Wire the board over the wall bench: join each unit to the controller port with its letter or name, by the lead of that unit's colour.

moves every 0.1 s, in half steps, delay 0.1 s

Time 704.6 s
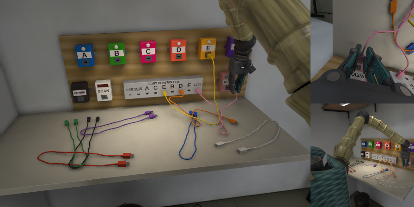C526 R591603496499599514401500488016e538476402

R500514511
R501512508
R501506506e498516512
hold
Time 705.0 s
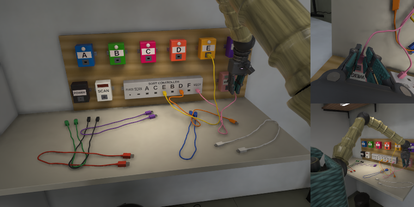C526 R591605498499599513401500488016e538480405

hold
hold
hold
hold
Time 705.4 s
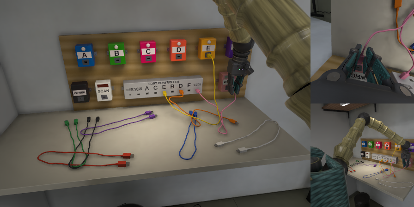C526 R591606499499599513401500488016e538480405

hold
R499494494
R499494498503500501500
R500496500
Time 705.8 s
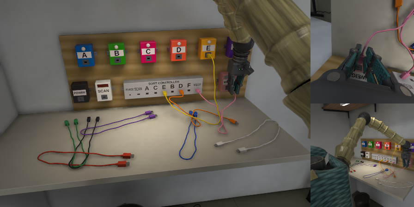C526 R591606500499599513401500488016e538478403

R500498500
R501498502502500499500
R500500504
R499500507503498501500
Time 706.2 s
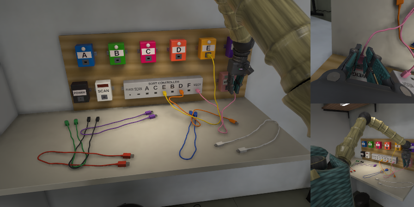C526 R591606501498599514401500488016e538477403

R499500507
R500500509
R498500510
R497500512
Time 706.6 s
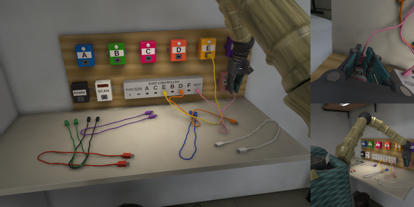C526 R591606502498599515401500487016e539478404

R496502517502500499500
R498504520
R498506525
R497510529
